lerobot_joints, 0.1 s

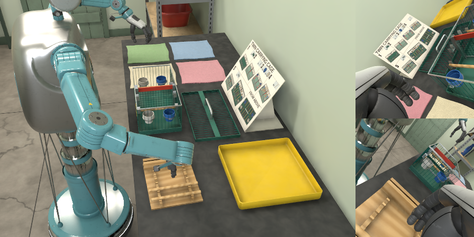R joints 1 81 -17 77 128 -74 -107, 324 -495 907, 2 6 -100, 14 99 6, 26, tips 15 26 124, 21 67 125, 4 68 125. L joints 66 85 -66 114 94 -46 -13, 446 340 1043, 7 -5 -100, -78 62 -9, 56, tips 15 -12 125, 21 -82 126, 4 -82 126. Torso joints 363. Base. Camera 26 -1385 1855, 27 75 -60, 94 -34 -1
{"right_j1.pos": 1.1, "right_j2.pos": 80.8, "right_j3.pos": -17.5, "right_j4.pos": 77.3, "right_j5.pos": 127.7, "right_j6.pos": -74.3, "right_j7.pos": -107.1, "right_grip.pos": 27, "right_thumb_x.pos": 14.5, "right_thumb_y.pos": 26.2, "right_thumb_z.pos": 123.8, "right_index_x.pos": 21.0, "right_index_y.pos": 67.3, "right_index_z.pos": 125.2, "right_middle_x.pos": 3.6, "right_middle_y.pos": 67.7, "right_middle_z.pos": 125.2, "left_j1.pos": 66.3, "left_j2.pos": 84.5, "left_j3.pos": -66.3, "left_j4.pos": 114.3, "left_j5.pos": 94.4, "left_j6.pos": -45.5, "left_j7.pos": -13.2, "left_grip.pos": 58, "left_thumb_x.pos": 14.7, "left_thumb_y.pos": -11.5, "left_thumb_z.pos": 124.8, "left_index_x.pos": 21.1, "left_index_y.pos": -81.9, "left_index_z.pos": 125.6, "left_middle_x.pos": 3.8, "left_middle_y.pos": -82.1, "left_middle_z.pos": 125.9, "t1.pos": 363.0, "forward.pos": 0.0, "left.pos": 0.0, "turn_left.pos": 0.0}

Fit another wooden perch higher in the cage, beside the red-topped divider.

{"right_j1.pos": 6.1, "right_j2.pos": 75.2, "right_j3.pos": -20.3, "right_j4.pos": 71.2, "right_j5.pos": 122.6, "right_j6.pos": -76.6, "right_j7.pos": -109.5, "right_grip.pos": 27, "right_thumb_x.pos": 14.7, "right_thumb_y.pos": 25.9, "right_thumb_z.pos": 123.9, "right_index_x.pos": 21.0, "right_index_y.pos": 66.8, "right_index_z.pos": 125.2, "right_middle_x.pos": 3.6, "right_middle_y.pos": 67.7, "right_middle_z.pos": 125.2, "left_j1.pos": 66.4, "left_j2.pos": 84.6, "left_j3.pos": -66.3, "left_j4.pos": 114.3, "left_j5.pos": 94.4, "left_j6.pos": -45.6, "left_j7.pos": -13.2, "left_grip.pos": 58, "left_thumb_x.pos": 14.6, "left_thumb_y.pos": -11.7, "left_thumb_z.pos": 124.8, "left_index_x.pos": 21.1, "left_index_y.pos": -82.2, "left_index_z.pos": 125.6, "left_middle_x.pos": 3.8, "left_middle_y.pos": -82.2, "left_middle_z.pos": 125.9, "t1.pos": 362.7, "forward.pos": 0.0, "left.pos": 0.0, "turn_left.pos": 0.0}
